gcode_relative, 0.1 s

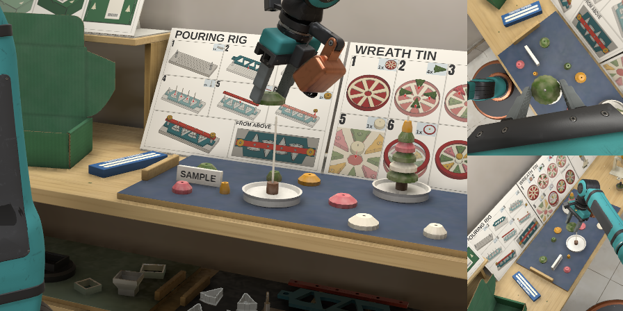R 463 -246 201, 17 36 -92, 90 -43 0, 57. Camera -841 -634 432, 92 32 -25, 34 -94 4

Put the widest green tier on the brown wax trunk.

G91 G1 X-2.8 Y-2.7 Z-3.0 A0.0 B0.0 C0.0 S50.9
